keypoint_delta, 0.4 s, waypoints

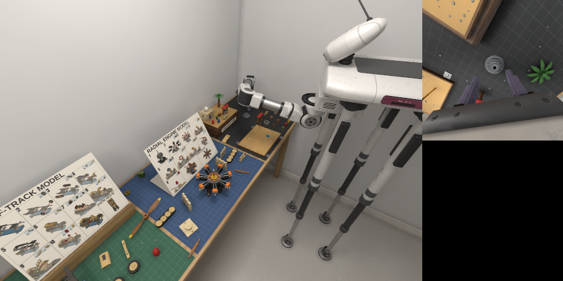R 256 880 1424, 0 100 -1, -17 1 99, 57. Base. Camera 965, -2 65 76, 100 3 0

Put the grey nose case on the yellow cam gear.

R498568505500501503500500503 B500500500
